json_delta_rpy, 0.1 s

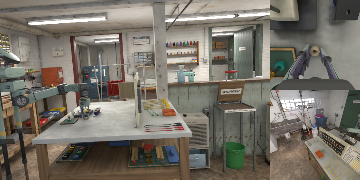R 803 -149 885, 0 0 -100, 100 -9 0, 29. Base. Camera 1144 -1888 1316, 5 99 -13, 100 -6 -6

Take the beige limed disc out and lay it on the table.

{"arm": {"position": {"x": -0.4, "y": 0.1, "z": -0.1}, "rotation": {"roll": 0.0, "pitch": 0.0, "yaw": 0.2}, "grip": 0.21}}
